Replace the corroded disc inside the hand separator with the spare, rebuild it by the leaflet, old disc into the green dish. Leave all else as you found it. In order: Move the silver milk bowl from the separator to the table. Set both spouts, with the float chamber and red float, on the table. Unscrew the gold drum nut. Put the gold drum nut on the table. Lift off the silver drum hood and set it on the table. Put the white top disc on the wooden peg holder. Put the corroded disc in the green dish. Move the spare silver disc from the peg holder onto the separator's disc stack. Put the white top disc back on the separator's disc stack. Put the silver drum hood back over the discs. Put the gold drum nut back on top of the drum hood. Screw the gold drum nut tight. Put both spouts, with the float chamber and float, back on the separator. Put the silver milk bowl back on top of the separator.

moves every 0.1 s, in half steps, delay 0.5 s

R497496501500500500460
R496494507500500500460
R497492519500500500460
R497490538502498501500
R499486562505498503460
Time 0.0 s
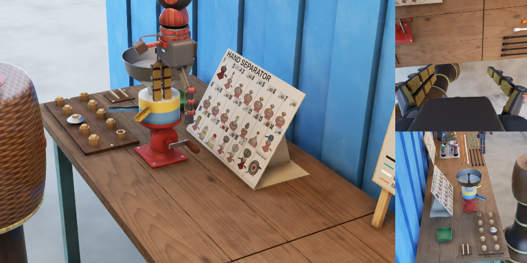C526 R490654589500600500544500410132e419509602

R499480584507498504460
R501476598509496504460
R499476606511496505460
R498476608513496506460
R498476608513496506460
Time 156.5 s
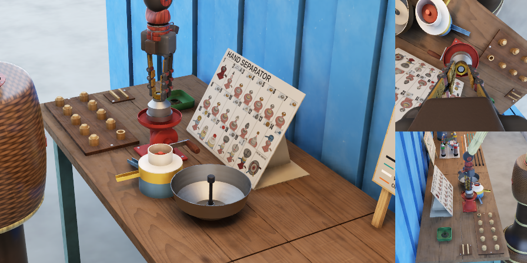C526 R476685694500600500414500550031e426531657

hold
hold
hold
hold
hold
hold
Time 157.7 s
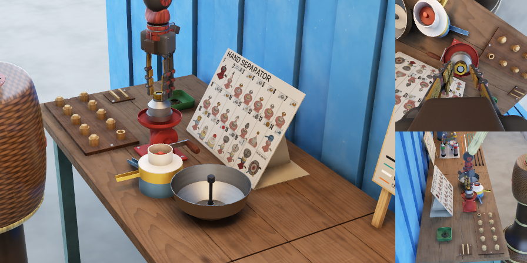C526 R475685694500600500415500552045e426531657

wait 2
R497486496
R498474495
R501458485
R500454469500496500500
R503464444500466500500
R506482420500432500540
R507496405501410503540
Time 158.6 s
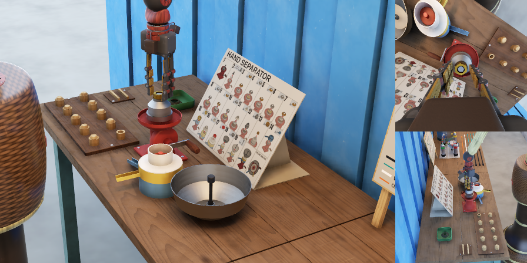C526 R475683694500600500415500552045e425529656

R507500403499402502540
R505508409500398500540
R503514417500398500540
R501528425500402500540
R506540429498404499540
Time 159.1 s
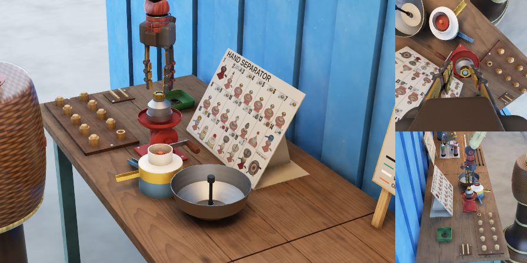C526 R476676679500600500401500515045e423522646

R504560433498404499540
R503576439498408499540
R501580452500428500540
R500572464500452500540
R499552479499476497535
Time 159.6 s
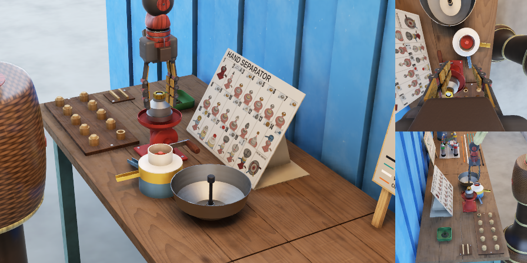C526 R478682658500600501426500433071e427524637

R498532490
R496512498
hold
hold
hold
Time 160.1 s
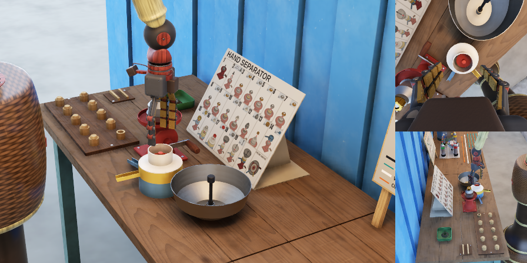C526 R479700647499600500471500404110e438536634

R499498497
hold
hold
R500498500
hold
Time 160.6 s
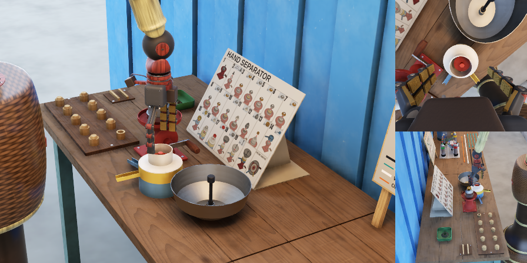C526 R478703647500600500472500404132e439537635

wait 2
R498506499
R496520498
R496542498
R499560497
R499576497
R498580499
R496572498
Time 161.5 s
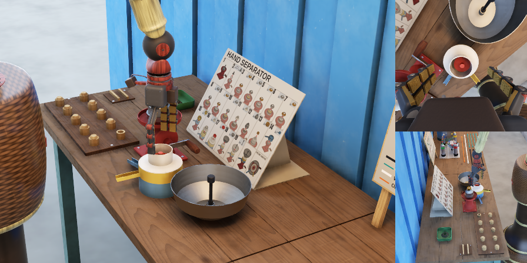C526 R478705647500600500472500404132e440539635

R496554498
R496536498
R498524499
R496512498
hold
